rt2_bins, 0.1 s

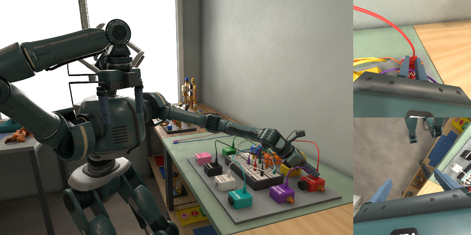R 300 -189 367, 0 0 -100, 0 100 0, 110. L 758 312 75, 76 25 -60, 33 -94 2, 16. Base. Camera 750 -601 519, -54 80 -27, 83 55 -3

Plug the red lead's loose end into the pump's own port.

0 128 128 128 128 128 128 0 128 128 128 129 128 128 198 128 128 128
